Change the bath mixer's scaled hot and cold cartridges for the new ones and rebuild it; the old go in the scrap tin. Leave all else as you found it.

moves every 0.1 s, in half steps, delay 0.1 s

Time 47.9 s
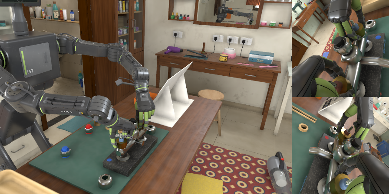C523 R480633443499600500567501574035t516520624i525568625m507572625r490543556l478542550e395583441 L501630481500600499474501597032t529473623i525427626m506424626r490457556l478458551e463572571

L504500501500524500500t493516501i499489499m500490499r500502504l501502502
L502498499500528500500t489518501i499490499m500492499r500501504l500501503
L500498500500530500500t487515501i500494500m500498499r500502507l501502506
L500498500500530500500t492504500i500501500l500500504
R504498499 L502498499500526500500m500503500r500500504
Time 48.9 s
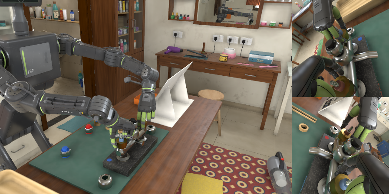C523 R480633443499600500567501574035t516520624i525568625m507572625r490543556l478542550e394584440 L502630481500600500511500599056t516489624i524418625m506417625r490459565l478460558e460576561

Ll500501501
hold
L500500500
hold
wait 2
L500500500t500488500i500512500m500512500
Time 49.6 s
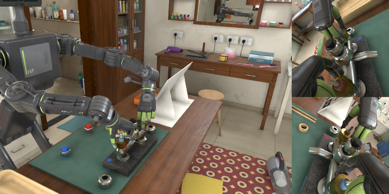C523 R480633443499600500567501574035t516520624i525568625m507572625r490543556l478542550e394584440 L502630481500600500512500599056t515489624i524418625m506417625r490459566l478461559e460577561

L500502500500502500500
Lt500488500i500512500m500512500
L501500502500498500500i500499500m500511500
L500500506500486500500t501489498i499506499m500505498r500500498l501500499
L500500511502474499500t502476493i498513497m500510495r500500497l501500497
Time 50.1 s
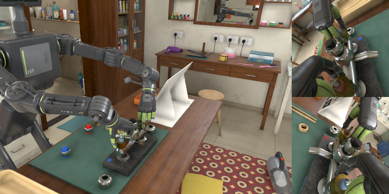C523 R480633443499600500567501574035t516520624i525568625m507572625r490543556l478542550e394584440 L503631480500600500510500599038t515481625i524426626m506429627r490459566l478461559e460577560

L498500513502468499500t504466488i498519495m499516492e512490545
L498500513500470500500t506469489m499518492r500500497e510486539
L498500513500480500500t508469489i497522494m499522492r500500497l501499497e507488525
Lt511470490m499524492
Li496523494r500500497
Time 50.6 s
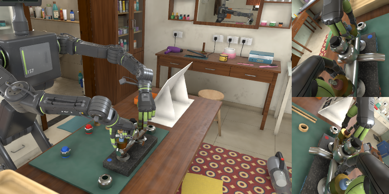C523 R480633443499600501567500574035t516520624i525568625m507572625r490543556l478542550e394583440 L502631481500600499489501599035t509475623i525425626m506425626r490460562l479461555e463574570

Lt513470490r500500497l500500498
hold
L504500511502492499500t514470489m499524491r500499497l500500498
L507500512502486499500
hold
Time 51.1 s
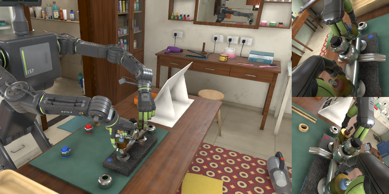C523 R480633443499600501567500574035t516520624i525568625m507572625r490543556l478542550e394584440 L502631481500600499487501599035t509475623i525425626m506425626r490459558l479460552e463574570

Lt516470489r499499499l500499499
hold
hold
L507500512503488501500t517470489r500499499l500499499
L509500514503484501500
L509500514502488499500
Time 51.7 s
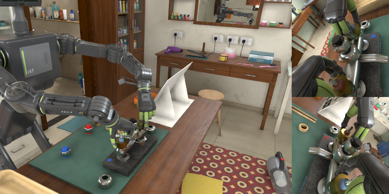C523 R480633443499600501567500574035t516520624i525568625m507572625r490543556l478542550e394584440 L502631481500600499482501598035t510475623i525425626m505425626r490458556l478459551e463574571

Li495526493m501521492
hold
hold
L500500513503490501500
L500500513503484501500
Lt515471489i495527492r500499500
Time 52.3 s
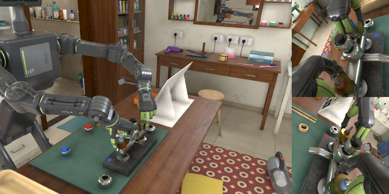C523 R480633443499600501567501574035t516520624i525568625m507572625r490543556l478542550e394584440 L503631482500600499478501598034t513475623i526424626m506427625r490457556l478458551e463573572

L500500513
hold
Lt517470489i494528492
L500500513502494499500
L500500513502490499500
L500500513503486501500
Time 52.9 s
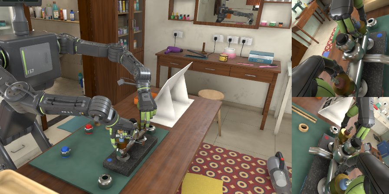C523 R480633443499600501567500574035t516520624i525568625m507572625r490543556l478542550e394584440 L503631482500600499474501597034t512475623i526424626m506427625r490457556l478458550e463573572

L500500513503486501500
Lt505470489i497523494m499518493
Rt503536488i497486496m499481493
hold
L491500505t503480493i497520496m500512496
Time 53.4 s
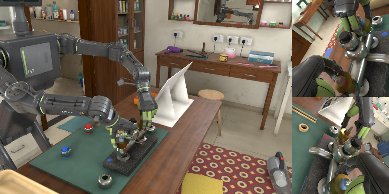C523 R480633443499600500567501574035t516520624i525568625m507572625r490543556l478542550e394584440 L504631483501600499468501595030t514471623i525422626m505431624r490457556l478458550e463572573

L488500496t502494498i498507499m501504499
Rt499535488 L483498489503502501500t501502500i499499500m500499500
L485498488501512502500t502504500i500497500m501496500
L486500490501522502500t502505500i500495500m501495500
L488500491500530500500t503515500i500489499m502488500r500502503l500501503
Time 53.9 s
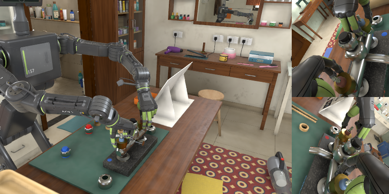C523 R480633443499600500566501575035t518520624i525568625m506571625r490543556l478542550e394583440 L504631482500600500470500595035t512475623i525420626m504429625r490457556l478458550e463572572

L494498496500534500500t504516501i499495500m501488500r500501503
Rt498535488 L497496499500536500500t503515501i499501500m501490500r500502506l501502506
L500496500500534500500t501504501i499505500m500498500r500501503l500501503
L500496500498530501500t499498500m500502500
L498498501498522501500r500500502l500500502
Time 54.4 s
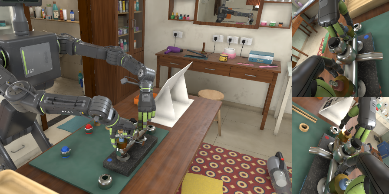C523 R480633443499600500566501575035t518520624i525568625m506572625r490543556l478542550e395583441 L502631481500600500500500600063t516493624i524416626m506415625r490459561l478460556e461576565

L498498501500512500500t499497500i500501500
Rt497535488 L498498501r500500502
Lr500500502l501500502
Lr500500502
hold
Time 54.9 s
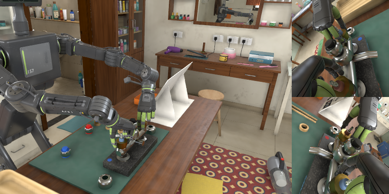C523 R480633443499600500566501575035t518520624i525568625m506572625r490543556l478542550e395583441 L502631481500600500511500599056t515489624i524418625m506417625r490459564l479461559e460577562

Lr500501501l500500501
Rt496535488 Lt500488500i500512500m500511500r500501501
L500500500500502500500m500512500
Lt500489500i500512500m500512500
L498500501t500497500i500501500m500511500
L498500505500494500500t501488498i499507499m500503499r500500499l500500499
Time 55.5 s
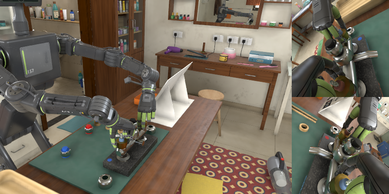C523 R480633443499600500566501575035t517520624i525568625m506572625r490543556l478542550e395583441 L503631480500600500512500599039t515481625i524427626m506428625r490460566l479461560e460577561

L499500509502480499500t502475493i498513496m500508496r500500497l500500497
L498502513502470499500t504464487i498519494m499514493l501500497e512488540
Rt495535488 L497500516500468500500t505467489m499516494r500500497
L498500513500474500500t508468488i497523494m499520493r500500497l501499498
L500500511t510470490l501500498
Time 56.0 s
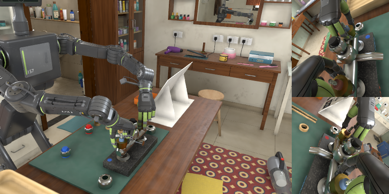C523 R480633443499600500566500575035t517520624i525568625m506572625r490543556l478542550e394583440 L502631481500600499491501600035t509475623i525425625m506425625r490460563l479461557e462575569

Lt512470490m499522493r500500497l500500498
Lt513470490r500500497l500500498
hold
L502500512503494501500t514469489r500499497l500499498
Rt494535488 L505500513503488501500
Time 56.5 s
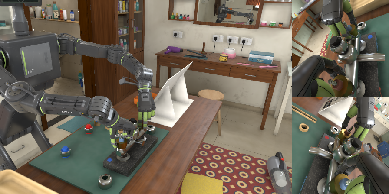C523 R480633443499600500566500575035t517520624i525568625m506572625r490543556l478542550e394583440 L502631481500600499489501599035t509475623i525426626m506425625r490460559l479460553e463574570

L505500513502488499500t515469489l500499498
hold
Lt517469489i496524494m499523492r499499499l500499499
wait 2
L505500513503488501500t517469489i495525493r500498499
L507500512503484501500
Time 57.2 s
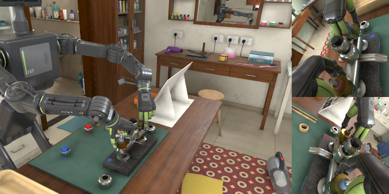C523 R480633443499600501567500575035t517520624i525568625m506572625r490543556l478542550e394583440 L502631481500600499485501599035t510475623i526426626m506425626r490458556l478458551e463574571

Rt493534488 L507500512502488499500
Lt516470488i494527492m501520492
hold
hold
L500500513503490501500
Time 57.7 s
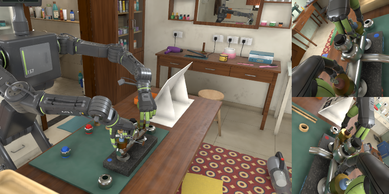C523 R480633443499600500567500575035t517520624i525568625m506572625r490543556l478542550e394583440 L503631482501600499479501598034t513475624i527425626m505427625r490457556l478458551e463573572

L500500513503484501500
Lt517470488i493528491
hold
hold
L498500511503488501500t518470488i495527492
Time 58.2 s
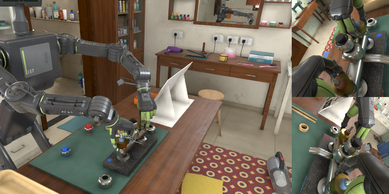C523 R480633443499600501567500575035t517520624i525568625m506572625r490543556l478542550e394584440 L503631482501600499475501597034t512475624i525423626m505427625r490457556l478458551e463573572

L498500511501484502500i495529491
Rt492535488 L490500508501488502500t503470489i499525494m500515495
L490500508
hold
hold
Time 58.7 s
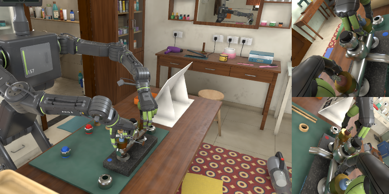C523 R480633443499600500567501575035t516520624i525568625m506572625r490543556l478542550e394584440 L504631483501600499467501594029t514471623i524422626m505432624r490457556l478458551e464572574

L485500495t505480493i498521496m501510496
L483498487503504501500t502493498i499507499m500504499
L483498487503512501500t501501500i500498500m500499500
L483500489501522502500t501502500i500496500m500496500
L484500491499530503500t501503500i500494500m500494500
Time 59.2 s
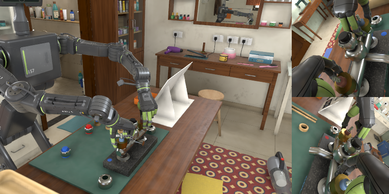C523 R480633443499600500567501574035t516520624i525568625m506571625r490543556l478542550e394584440 L504631482501600500471500596032t513474623i523421626m504431624r490457556l478458551e463572572

L486498490501536502500t502515500i500489499m501487500r500502504l501502502
L494496494501538502500t504516500i500495499m502487500l501503503
L497498497498536501500t504516500i500501499r500502507l500501504
L498498501498530501500t501505501i500506500m501498501r500501505l500501503
L498498501500524500500t500499501m500502501l500500502
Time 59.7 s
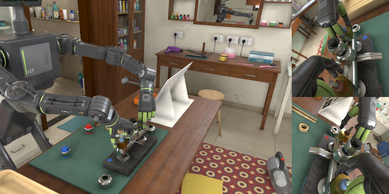C523 R480633443499600500567500574035t516520624i525568625m506572625r490543556l478542550e394583440 L502631481500600500502500600063t516492624i523415625m506414624r490459561l478460555e461576565

Lt499496500r500500502l500500502
L498498501500504500500t500497500m500502500r500500502l500500502
Lr500500502
Rt492535488m501481493 Lr500500502l501500502
Lt500494500i500506500m500506500l501500502
L500500500t500488500i500512500m500512500
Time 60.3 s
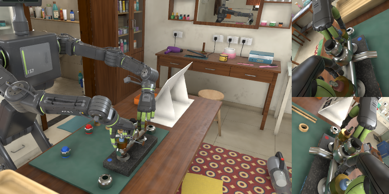C523 R480633443499600500567501574035t516520624i525568625m506572625r490543556l478542550e394583440 L502631481500600500511500599056t515489624i523418625m506418625r490460565l478461558e460577562

Lt500488500i500512500m500512500
L498500501t500489500i500512500m500512500
L499500503500498500500t500497499i500503499m500502499
L498500507502488499500t501482496i499509498m500507497r500500498l500500498e506490517
L498502511502474499500t503469490i498515495m500512494r500500497
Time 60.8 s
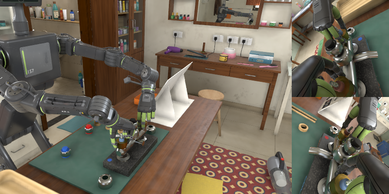C523 R480633443499600500567501574035t516520624i525568625m507572626r490543556l478542550e394583440 L502631480500600500510500599038t515481625i524427626m506428626r490460566l479461559e460577562

L498500513500468500500t504466489i498518495m500516494l501500497
L497500514500470500500t507467489i498521494m499520493r500500497
L498500513500480500500r500500497l501499498
Lt511469490m499523492l500500498
Lt513470490i496522494r500500497l500500498
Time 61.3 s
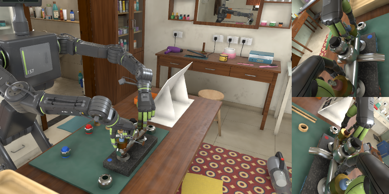C523 R480633443499600501567500574035t516520624i525568625m507572626r490543556l478542550e394584440 L502631481501600499488501599035t509476623i525426625m506425626r490460562l479461556e463574570

L500500511503498501500
Lt514469489r500499497l500499498
hold
L500500511503492501500
L500500513503486501500t515469489r499499498l500499498
hold
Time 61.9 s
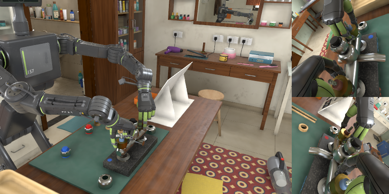C523 R480633443499600501567500574035t516520624i525568625m507572626r490543556l478542550e394584440 L502631481500600499486501599035t509476623i525426626m507425626r490459558l479460553e463574571

Lt517469489i495523494m498524491
hold
Lt518469488r500498499l500499500
L502500512502494499500
L504500511502490499500t519468488
L505500513503486501500
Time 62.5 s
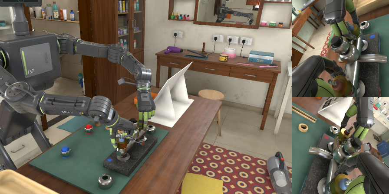C523 R480633443499600501567500574035t516520624i525568625m507572626r490543556l478542550e394584440 L502631481500600499483501599036t510476623i524426626m507424626r490457556l478458551e463573571

L505500513503486501500
Lt520468488i496524493
hold
Lt513469488
L509502514t500481494i498517496m499519494
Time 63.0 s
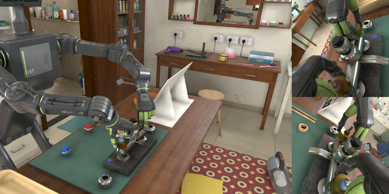C523 R480633443499600501567500574035t516520624i525568625m507572626r490543556l478542550e394584440 L501631481500600499479501598031t527472623i523427626m506425626r490457556l478458551e463573572

L507500508t494499500i500505499m500506499
L507498502502498499500t493508502i501497500m501498500
L507500502502508499500t493509501i500495500m501496500
L505500502500520500500t493509501i500493500m501494500
L504498501500530500500t490515501i500489500m500488500r500502504l501502503
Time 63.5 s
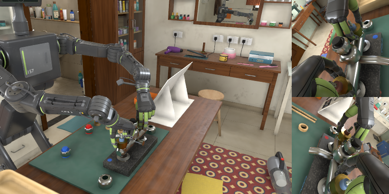C523 R480633443499600500567501574035t515520624i525568625m507572626r490543556l478542550e394584440 L502631481500600500480500598037t527476624i524425626m507424626r490457556l478458551e463573570

L502498499500534500500t490513501i500492500m499493500r500501503l500501503
L499498498498532501500t493508501i500497500m499498500r500502507l500501504
L500496500498524501500t496501500m500503500r500501504l500501502
L499498503500514500500l501503504
Lr500500502l501501504
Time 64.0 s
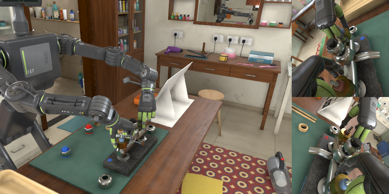C523 R480633443499600500567501574035t516520624i525568625m507572626r490543556l478542550e394584440 L503631481500600499508501600059t516490625i524417626m506416626r490459562l478459555e461576563

L498498501r500500502
Lr500500502l500500502
Lr500500502l500500501
hold
Lt500489500i500512500m500513500r500501501
L500500500t500488500
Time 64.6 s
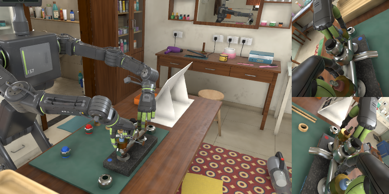C523 R480633443499600500567501574035t515520624i525568625m507572626r490543556l478542550e394584440 L502631481500600500510500599057t515489625i524417626m507417626r490459565l478461559e460576562

Lt500489500i500512500m499513500
L498500501t500490500i500503500m499502500
L499500504502494499500t501489497i499507498m499506497r500500499l501500499
L499500509502480499500t502476493i498513496m500512494r500500497l501500497
L498500511500470500500t504466488i498520494m500519492e512490540
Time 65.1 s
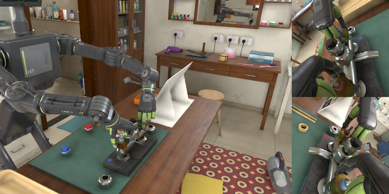C523 R480633443499600500567501574035t515520624i525568625m507572626r490543556l478542550e394584440 L503631481500600500508500600038t515480625i524426626m506428626r490460566l479461559e461576562

L497500514500468500500t505468489r500500497e511480543
L497500514500474500500t507470490i497520495r500500497l501500498e508488529
Lt510471490m498521492l501500498
Lm498522492r500500497l500500498
Lt513471491r500500497l500500498
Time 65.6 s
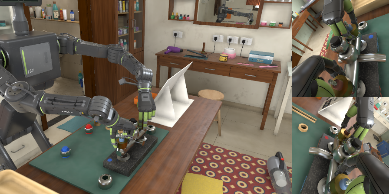C523 R480633443499600501567500574035t516520624i525568625m507572626r490543556l478542550e394583440 L502631481500600499487501599035t509476623i525426625m507425626r490460561l479461555e463574570

hold
L502500512503494501500t514471491i497521495m499523492r500499498l500499498
L504500511503488501500
L504500511502486499500t515471490i496521494
Lt516471490r500499499l500499499
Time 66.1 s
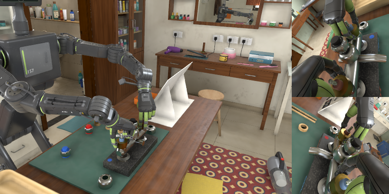C523 R480633443499600501567500574035t516520624i525568625m507572626r490543556l478542550e394583440 L502631481500600499485501599035t509476623i525426626m506425626r490460558l479460552e463574571

hold
hold
Rt493534488i497487496m499480492 L505500513503490501500t517471489r499499499l500499499
L507500514503484501500
L507500514502486499500t518471489i496522494m499523491r499499499
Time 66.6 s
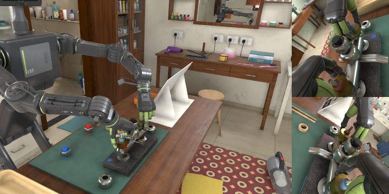C523 R480633443499600500567500574035t516520624i525568625m507572626r490543556l478542550e394583440 L502631481500600499481501598035t509476623i525426626m506425626r490459557l478459551e463573571

hold
Lt519471490r500499499
hold
Li496525493m500520493r500499500
L502500512503490501500
